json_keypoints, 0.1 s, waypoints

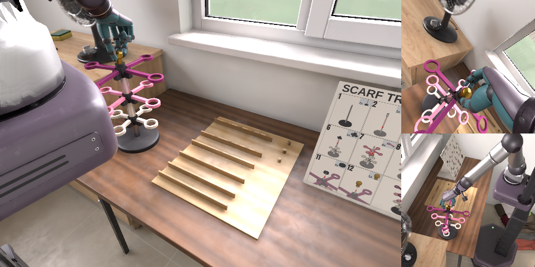R 377 349 322, 0 -1 -100, 81 59 0, 31, tips 15 24 124, 24 69 126, 6 70 126, -10 41 66, -21 39 60. Base. Camera 51 -325 563, 55 57 -61, 70 -71 -3
{"arm": {"points": [376.3, 350.0, 441.7, 356.0, 333.9, 321.8, 397.1, 364.0, 321.6], "thumb": [14.8, 23.7, 124.2], "index": [23.8, 69.3, 125.5], "middle": [6.4, 70.0, 125.7], "ring": [-9.9, 40.7, 66.4], "little": [-21.4, 38.7, 59.8]}, "base": [0.0, 0.0, 0.000]}

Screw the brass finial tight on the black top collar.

{"arm": {"points": [376.6, 348.6, 443.4, 362.9, 327.4, 323.3, 390.9, 369.8, 323.4], "thumb": [15.2, 24.2, 124.1], "index": [23.8, 69.4, 125.5], "middle": [6.4, 70.1, 125.7], "ring": [-10.0, 40.7, 65.9], "little": [-21.2, 38.7, 59.8]}, "base": [-0.3, 0.3, 0.000]}
